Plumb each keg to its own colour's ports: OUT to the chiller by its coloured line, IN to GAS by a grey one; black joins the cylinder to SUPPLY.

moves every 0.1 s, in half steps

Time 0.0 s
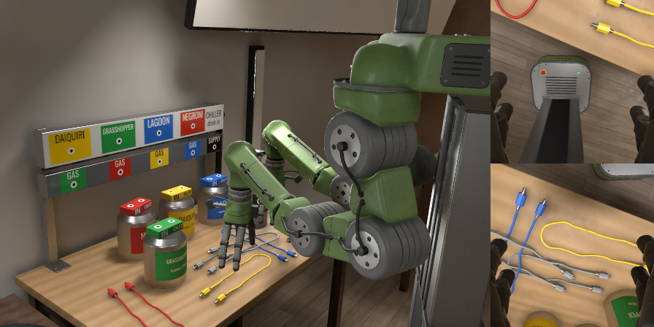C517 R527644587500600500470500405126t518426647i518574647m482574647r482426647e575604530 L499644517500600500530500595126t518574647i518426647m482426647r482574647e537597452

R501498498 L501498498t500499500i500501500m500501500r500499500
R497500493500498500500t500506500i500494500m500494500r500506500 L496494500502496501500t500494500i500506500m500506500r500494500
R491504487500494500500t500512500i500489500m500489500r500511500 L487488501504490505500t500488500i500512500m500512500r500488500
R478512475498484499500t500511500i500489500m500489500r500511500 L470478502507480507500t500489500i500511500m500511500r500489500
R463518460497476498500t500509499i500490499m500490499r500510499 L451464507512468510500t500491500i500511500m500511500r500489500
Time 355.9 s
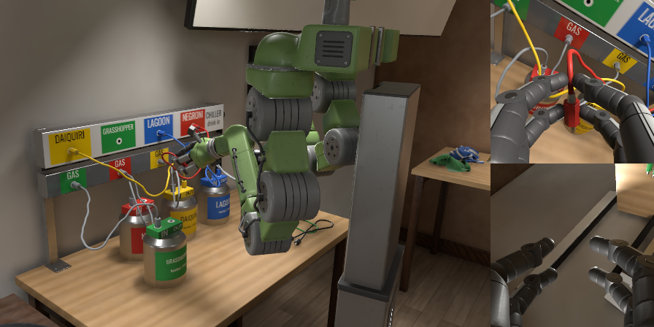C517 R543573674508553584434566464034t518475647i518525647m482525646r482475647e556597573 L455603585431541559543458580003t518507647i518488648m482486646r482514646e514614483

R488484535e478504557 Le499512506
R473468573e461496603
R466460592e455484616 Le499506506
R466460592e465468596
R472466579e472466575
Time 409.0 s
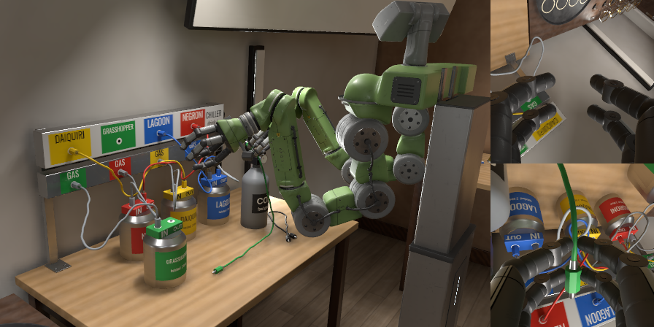C517 R514609645435576502465473410003t518494647i518513649m482514646r482487646e603619625 L468582525414549486474435429035t518525646i518475647m482475646r482525647e548624533

hold
hold
hold
hold
R501498498
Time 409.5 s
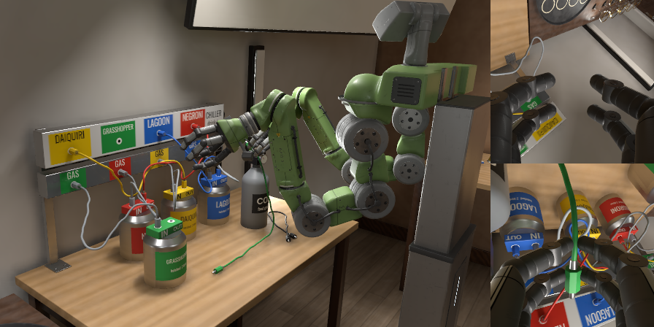C517 R514609645435576502465473410003t518494647i518513649m482514646r482487646e603619625 L468582525414549486474435429035t518525646i518475647m482475646r482525647e548624533

hold
hold
hold
L500504507506498499500
L497510517514496497500
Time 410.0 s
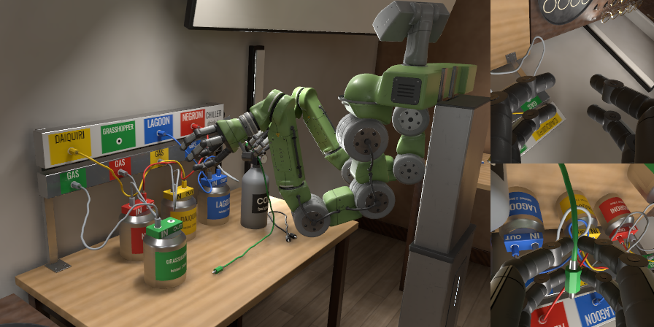C517 R514609644435576503465473410003t519494647i518513649m482514646r482487646e603619625 L468583526414550487474437427035t518525646i518475647m482475646r482525647e548624534

L489522533528494494500
L484536549540490489500
L482550562548484483500
L486556571553480479500
L490562576554476475500
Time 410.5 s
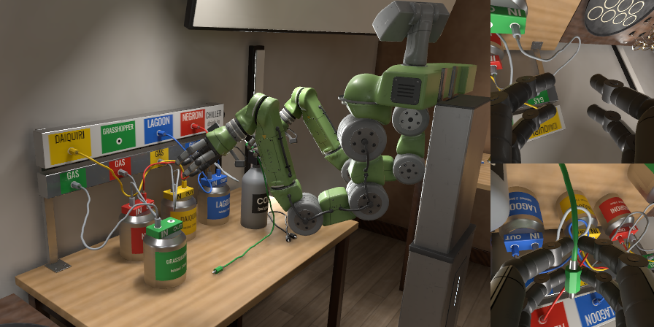C517 R514609644435576503465473410003t519495647i518513649m482514646r482487646e603619625 L464594539422562497479470407035t518525646i518475647m482475646r482525647e545625537

L496564578553472472500
L504570576548470469500
L513578574544468468500
L519584571538466465500
L526588568533464462500
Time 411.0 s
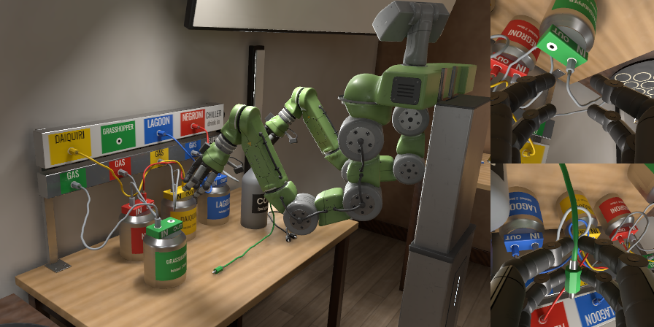C517 R514609644435576503465473410003t519495647i518513649m482514646r482487646e603619625 L466618562445583508510517402035t518525646i518475647m482475646r482525647e544627543

L531592564527464460500
L534594559522464462500
L539596555516462463500
L542598550510462461500
L547598546505462463500
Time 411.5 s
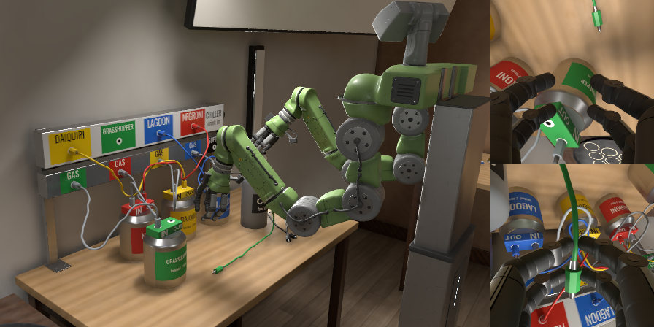C517 R514609644435576503465473410002t519495646i518513649m482514646r482487646e603619625 L476644577474596508550520416035t518525646i518475647m482475646r482525647e548630547

L550598541501462465500
L554600534498462466500
L553598529493466470500
L540594518494476480500
L522584509497486489500
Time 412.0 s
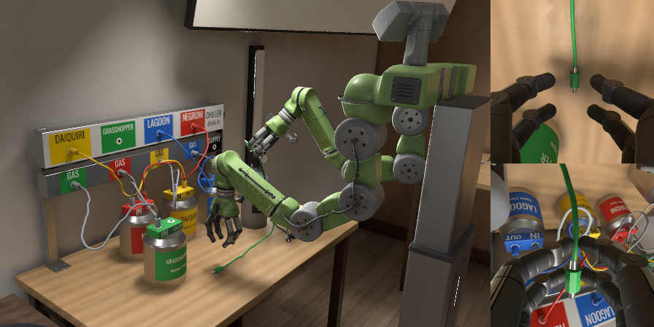C517 R514609645435576502465473410002t519495646i518514649m482514646r482487646e603619625 L489671585498600499575501434035t518525646i518475647m482475646r482525647e551635549

L511560502
L504536500
R503498499 L503516499
hold
hold
hold
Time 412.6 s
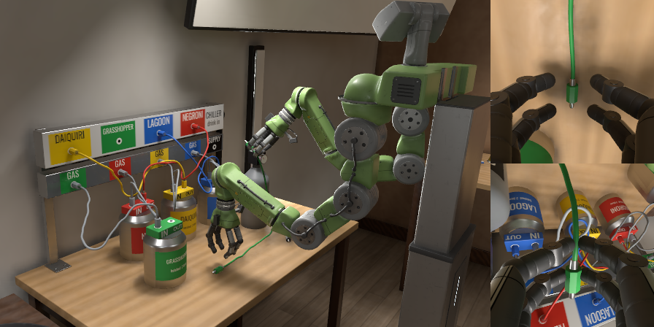C517 R514609645435576502465473410002t519496646i518514650m482514646r482487646e603619625 L489678585499600499576500435035t518525646i518475647m482475646r482525647e552641548

hold
hold
L501498498
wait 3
L499530497500502500500i500501500m500501500r500499500
L499558494500504500500t500495499i500507498m500507498r500492498
L499558494t500498500i500502500m500502500r500498500
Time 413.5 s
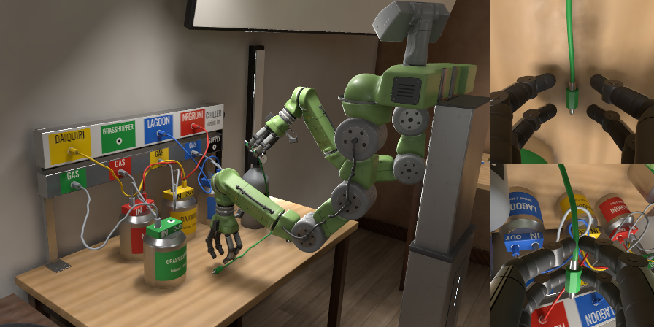C517 R514609645435576502465473410001t519497646i518514650m482515646r482487646e603619625 L489685584499600499575500434032t518524646i518477646m482477646r482523646e553644548

L499542497t500497499i500504499m500504499r500495499
L501530498t500492498i500512497m500512497r500488497
L503522499t500499500i500502500m500502500r500498500
L503510499t500494499i500508498m500508498r500492498
Lt500504502i500494502m500493503r500507502
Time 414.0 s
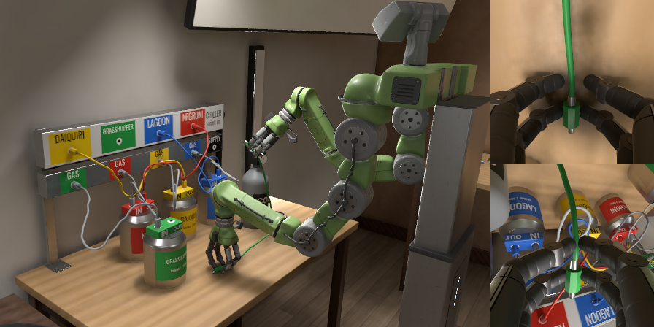C517 R514609645435576502465473410001t519497645i518514650m482515647r482487646e603619625 L488692584499600499575500434018t518518645i518485645m482484645r482516645e554646547

Li500494502r500507502
Lt500501502i500498502m500495502r500504502
Lt500497501i500503501m500499501
L503502499t500495500
Lt500494500i500505500m500501500
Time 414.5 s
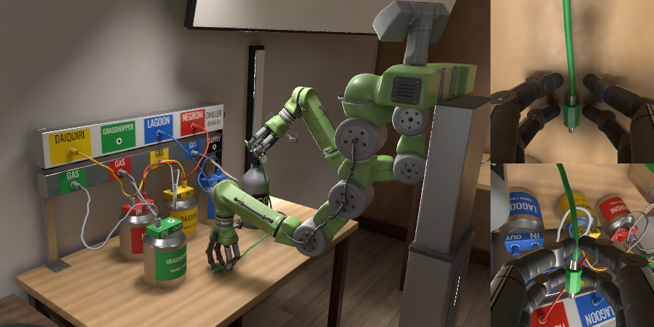C517 R514608644435576502466473410001t519497645i518514650m482515647r482487646e603619625 L488692584499600500575500434018t518517647i518484647m482479647r482520647e554646547

Lt500494500i500505500
Lt500495500i500505500
Lt500494500i500505500
Lt500494500i500505500
Lt500495500i500505500
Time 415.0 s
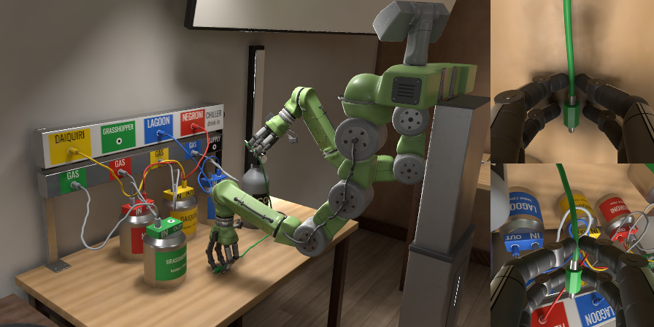C517 R514609645435576502465473410001t519497645i518514650m482515647r482487646e603619625 L488692584499600500575500434005t518509647i518489647m482480647r482520647e554646547

Lt500494499i500506499r500500499
Lt500492499i500507499
Lt500496498i500504498m500502499r500498499
Lt500490495i500513494m500511496r500489497
Lt500484492i500522489m500520493r500480493
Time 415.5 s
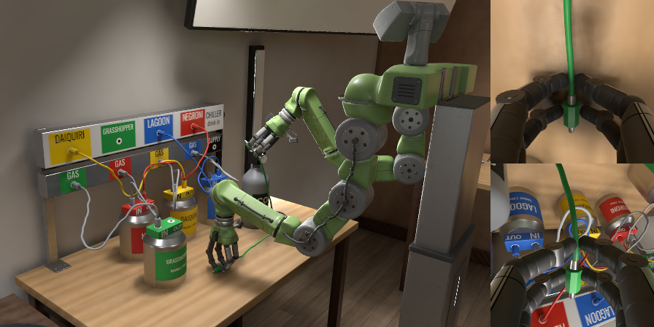C517 R514609645435576502465473410000t519498645i518514650m482515647r482487646e603619625 L488692584499600500575500434003t518508648i518489647m482485645r482515645e554646547

Lt500480490i500527486m500523491r500477491
Lm500520491r500480491
hold
hold
hold
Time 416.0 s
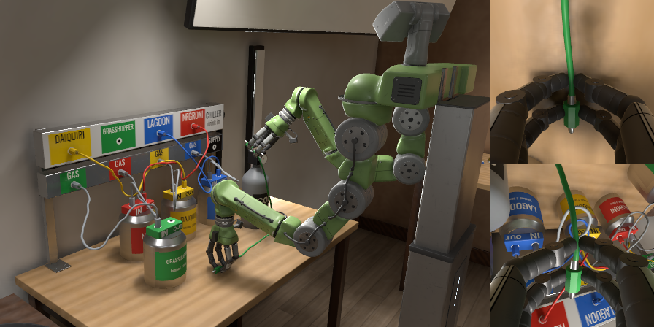C517 R514609645435576502465473410000t519498645i518514650m482515647r482487646e603619625 L488692584499600500575501434003t518508647i518489647m482486645r482514645e554646547

hold
hold
hold
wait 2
R501498494496504502500 L502492497
R500498486491506504500 L502476497497500501500
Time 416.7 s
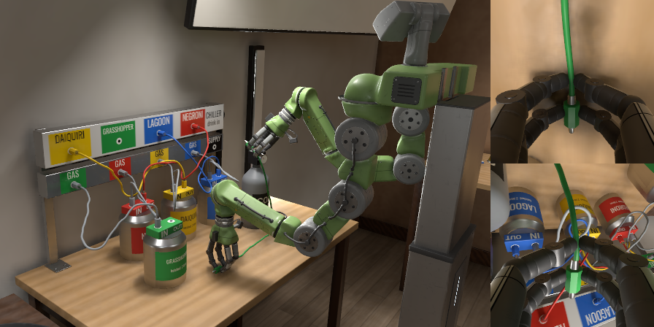C517 R514609644434575502465472411000t519498645i518514650m482515647r482487646e603619624 L489692584499600500575500434003t518508647i518489647m482486645r482514645e554646547

R499498476484512507500 L501444498497500501500
R499496464476518511500 L503420499
R500494455468522513500 L497402498501500503500
R499492452464524515500 L486392496501498506500
R498490451462524516500 L472390492503496514500
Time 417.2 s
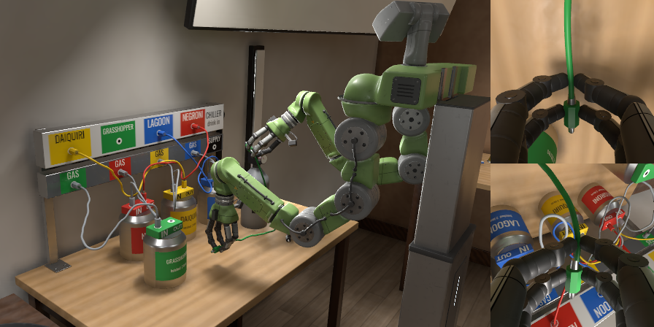C517 R513607634427568497455449427001t519498645i518515650m482515647r482487646e607622621 L487671583497600499575502434003t518508647i518489647m482486645r482514645e551637549

R498490454460522515500r500521490 L461392487504496519500
R499490457458522514500 L457394482504494524500
R499490457459522512500 L457394478505494527500
R499488460459522512500 L460392473505494527500
R498486461459522512500 L465392469505492527500
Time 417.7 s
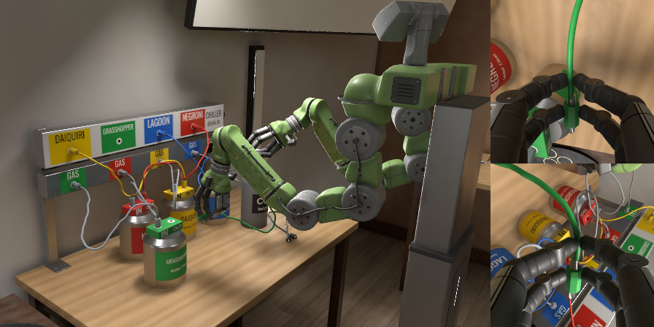C517 R511604623418557490450422462001t519498645i518515650m482515647r482487646e614626617 L475642578475597503576521438003t518508647i518489647m482486645r482514645e547625548

R497484463458520511500 L467394465504492528500
R497484467458520511500 L467394465502492527500
R495484471458520511500 L467396463500490526500
R490486475458520511500 L466398460498490525500
R483486478458522511500 L464398459498490522500
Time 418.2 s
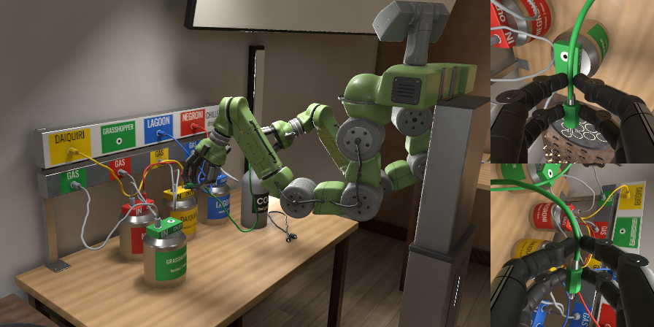C517 R509600614411544487456411505001t519498645i518515650m482515647r482487646e618628614 L465614569453588502573540445003t518508647i518489647m482486645r482514645e542616548

R477484483458522511500 L461400457496488521500
R468484487459522512500 L458404455496488518500
R459484491462524512500 L452406453494488517500
R455480493464528513500 L445412452491486514500
R454478490464530515500 L439418447487486509500
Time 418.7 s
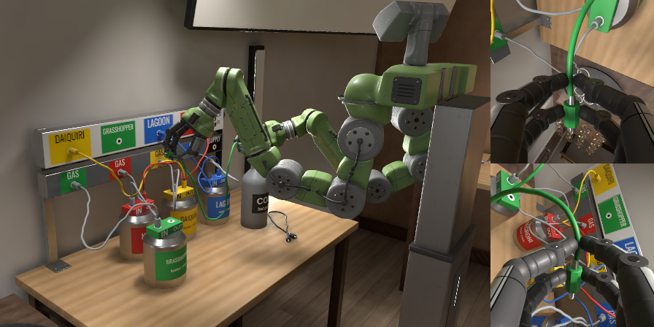C517 R499596611405531494470417547000t519498645i518515650m482515647r482487646e615629612 L451589556440580491572549451003t518508647i518489647m482486645r482514645e530602548

R455472486468530520500 L431428445486486503500
R458464481471530524500 L427436440484486499500
R463456472474526526500 L423442435483486497500
R471452468479524527500 L424448433484486492500
R482450465483520527500 L434454435483488489500
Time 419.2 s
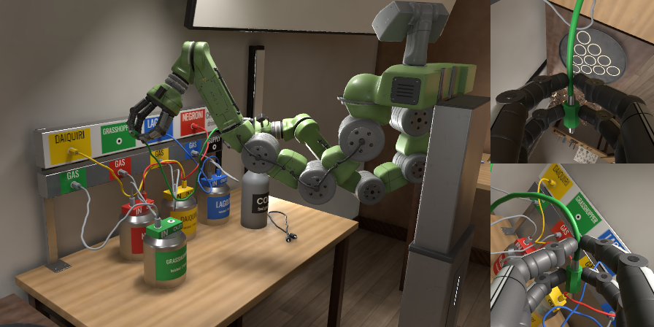C517 R487585606402511514502429571000t519498645i518515650m482515647r482487646e607628606 L431572539446580473580539455003t518508647i518489647m482486645r482514645e512582547

R491454466487514525500 L450460440485490490500
R499464476493510519500 L470472458488494493500
R502476485497506512500 L485482474493496496500
L495492490497498498500
R504496500 L501496498
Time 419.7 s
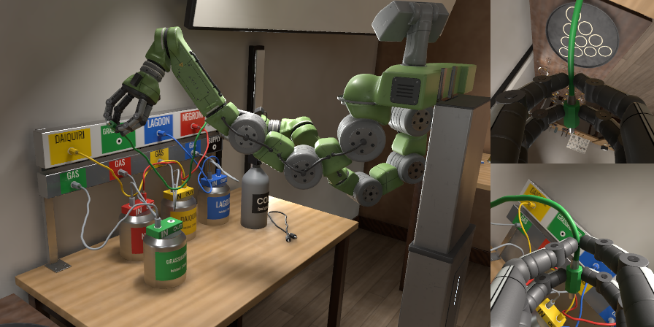C517 R485577600402498521517436575000t519499645i518515650m482515647r482487646e604628602 L422566528454581463585529457003t518508647i518489647m482486645r482514645e505570544

hold
hold
L504498500499500502500
hold
hold
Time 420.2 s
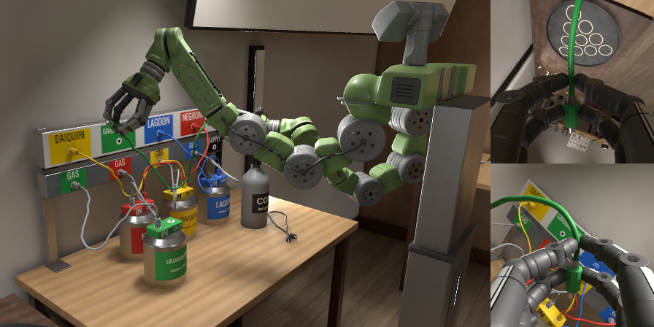C517 R485577600402498521517436574000t519498645i518515650m482515647r482487646e604628602 L422566528453580462585529456003t518508647i518489647m482486645r482514645e505571544

hold
B502501500
B503501500
B505502500
B506502500
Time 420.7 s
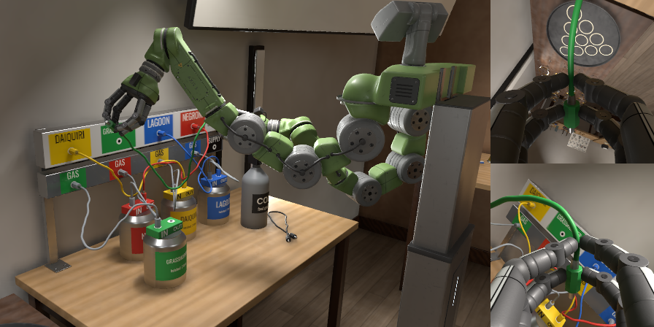C517 R484577600402498521517435574000t519498645i518515650m482515647r482487646e602628602 L421566528453580462585529457003t518508647i518489647m482486645r482514645e504571545

B508502500
B508503500
B509503500
B509503500
B510503500
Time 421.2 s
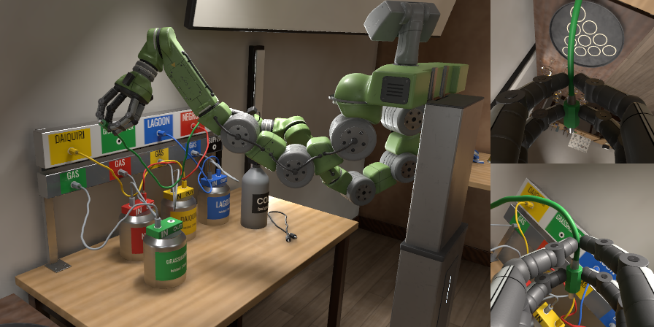C517 R479577602402498521517435574000t519498645i518515650m482515647r482487646e598628604 L417566530453580462585529456003t518508647i518489647m482486645r482514645e499571546

B510504500
B510504500
L503498499 B509503500
B508503500
B508503500
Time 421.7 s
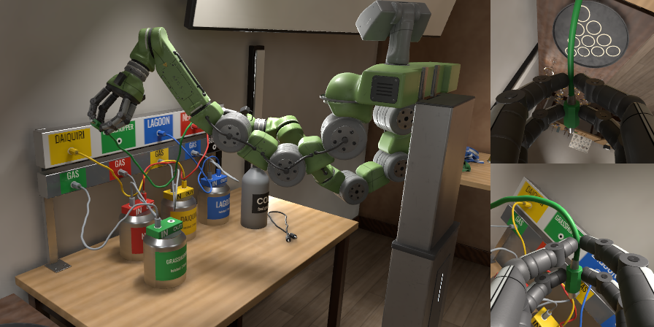C517 R474578603402499521517435574000t519498645i518515650m482515647r482487646e593628605 L411566532454580462585529457003t518508647i518489647m482486645r482514645e494571548

B507502500
B506501500
B504501500
B503501500
hold
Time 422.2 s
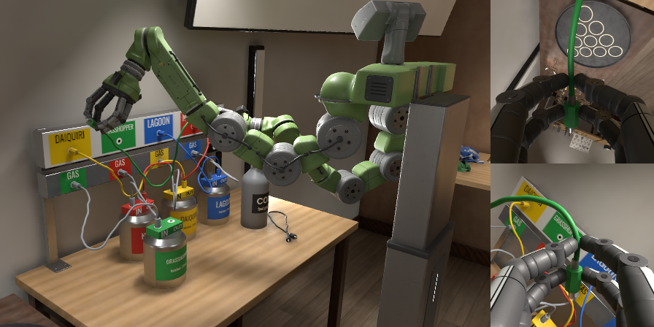C517 R472577605402499521517436574000t519498645i518515650m482515647r482487646e590628607 L409566533453580462585529456003t518508647i518489647m482486645r482514645e491571549

hold
B501501500
B503502500
R502498501 B505502500
B506502500
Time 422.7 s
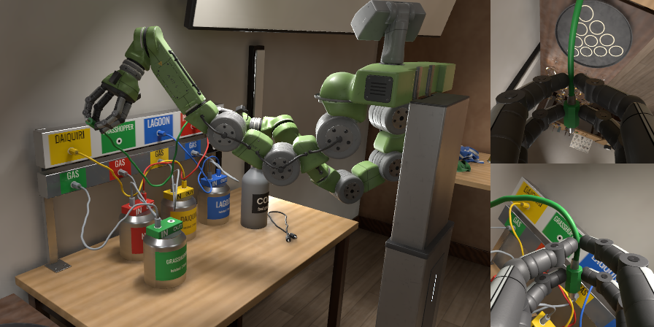C517 R471577605402498521517435574000t519498645i518515650m482515647r482487646e589628607 L408566533453580462585529457003t518508647i518489647m482486645r482514645e490571549

B508502500
B509503499
B509503500
B509503500
B510503500
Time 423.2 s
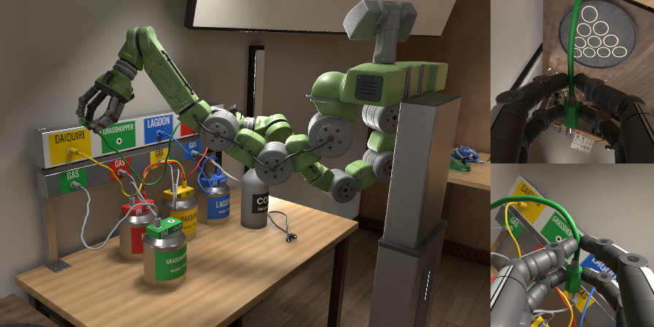C517 R466577607402499521517436574000t519498645i518515650m482515647r482487646e584628609 L403566535453580462585529456003t518508647i518489647m482486645r482514645e486571551

B510504500
B509504500
B509503500
B509503500
L506496501 B508502500
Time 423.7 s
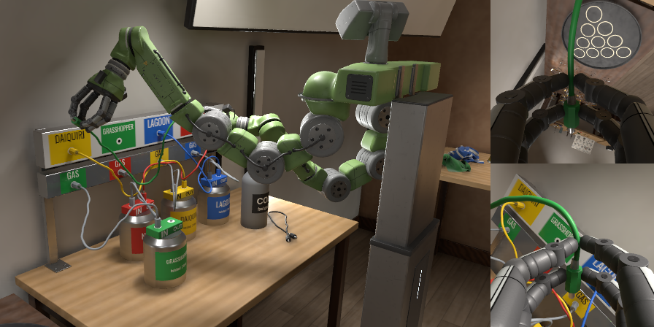C517 R461577608402498521517435574000t519499644i518515650m482515647r482487646e579628610 L398566536453580462585529456003t518508647i518489647m482486645r482514645e480571553

B506502500
B505502500
B504502500
hold
hold
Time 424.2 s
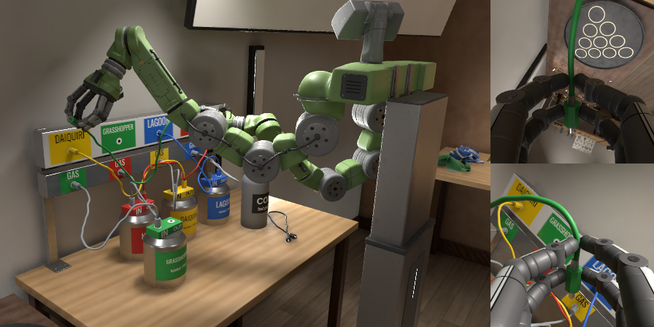C517 R458577609402498521517436574000t519499644i518515650m482515647r482487646e577628611 L395566538453580462585529456003t518508647i518489647m482486645r482514645e478571554

B502500500
B504501500
B506502500
B507503500
B509503500
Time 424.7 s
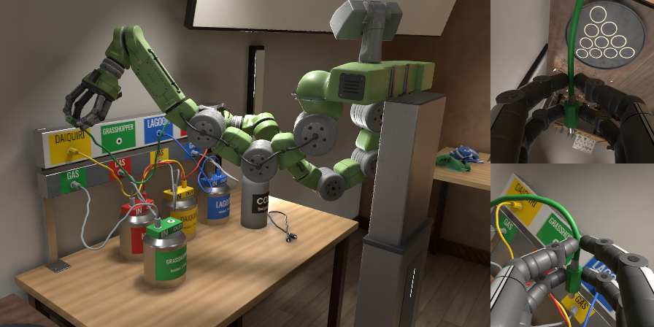C517 R456577610402498521517436574000t519499644i518515650m482515647r482487646e575628612 L393566538453580462585529456003t518508647i518489647m482486645r482514645e476571554

B509503500
B509503500
B507503500
B505502500
B503501500
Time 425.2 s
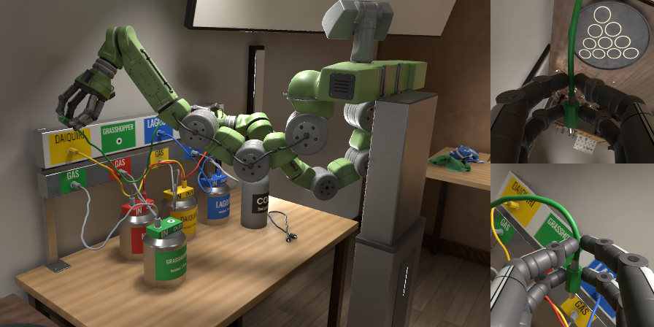C517 R452577611402499521517436574000t519499644i518515650m482515647r482487646e571628613 L389566540453580462585529456003t518508647i518489647m482486645r482514645e472571556

hold
hold
hold
hold
hold
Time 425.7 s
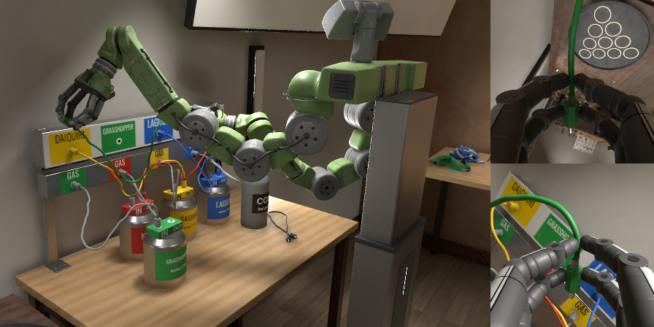C517 R452577611402498521517435574000t519499644i518515650m482515647r482487646e570628613 L389566540453580462585529456003t518508647i518489647m482486645r482514645e471571556

R504508493496498502500
R507522485492496502500
R511542471483492504500
R515560457475488506500
R521578447468486506500i500468482
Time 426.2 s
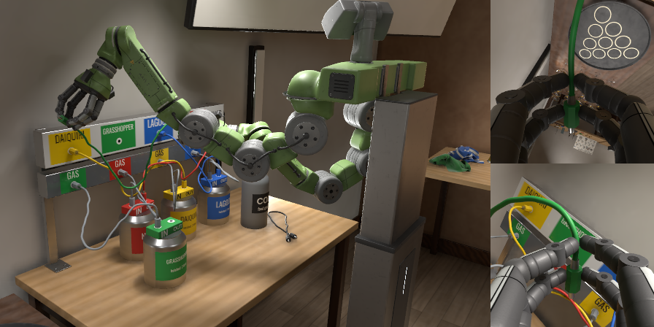C517 R453584607402498517515443581000t519499644i518515650m482515647r482487646e575632614 L389566540453580462585529456003t518508647i518489647m482486645r482514645e471571556

R524588439464484505500
R525594438462482504500
R525592438463482503500
R525594438462480500500
R522592438462480497500
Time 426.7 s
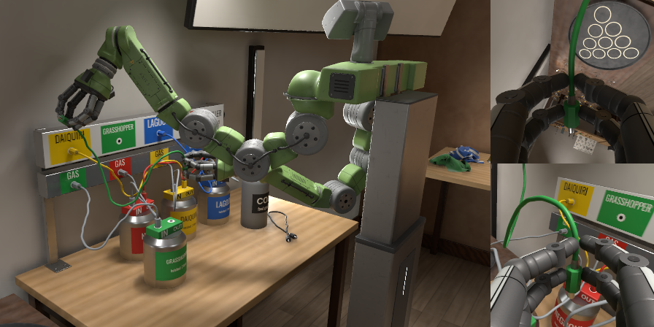C517 R458608590400499503503473596000t519499644i518515650m482515647r482487646e588641616 L389566540453580462585529456003t518508647i518489647m482486645r482514645e471571556

R515594439463482495500
R500586443468484494500
R469562459481488497500
R440534479
R443514493498498499500
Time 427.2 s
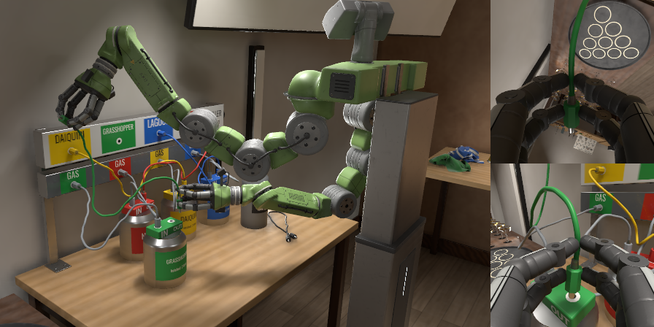C517 R454630576401501489489500599000t519500644i518515650m482515647r482487646e585644614 L389566540453580462585529456003t518508647i518489647m482486645r482514645e471571556

R463504498
R486500500
hold
hold
hold
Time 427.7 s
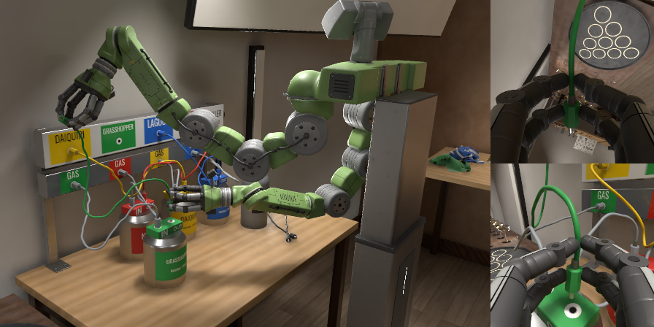C517 R448631575401501489489500599000t519500644i518515650m482515647r482487646e581643612 L389566540453580462585529456003t518508647i518489647m482486645r482514645e471571556

hold
hold
hold
hold
hold
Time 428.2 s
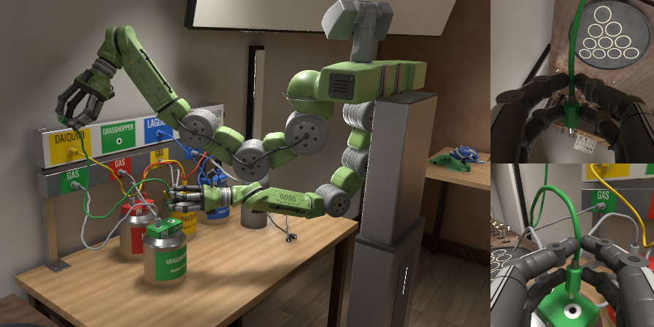C517 R448631575401502489489500599000t519500644i518516651m482515647r482487646e581643612 L389566540453580462585529456003t518508647i518489647m482486645r482514645e471571556

hold
hold
hold
hold
hold
